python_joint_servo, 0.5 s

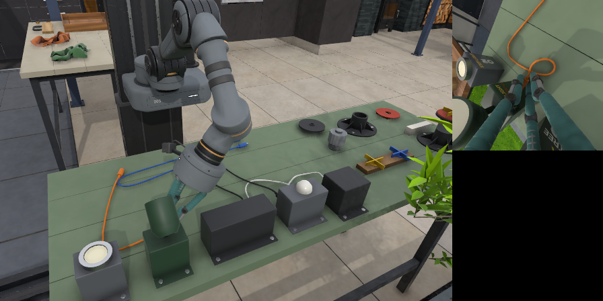R joints 0 -3 48 92 -63 60 -55, 629 -152 856, 0 -57 -82, -97 21 -14, 18. Torso joints 715. Base. Camera 1127 -250 1391, -74 38 -55, 44 90 4
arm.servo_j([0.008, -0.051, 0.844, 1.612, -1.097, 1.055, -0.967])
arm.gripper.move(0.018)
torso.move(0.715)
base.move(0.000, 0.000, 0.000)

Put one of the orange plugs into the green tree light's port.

arm.servo_j([0.006, -0.044, 0.893, 1.500, -1.080, 1.102, -1.043])
arm.gripper.move(0.000)
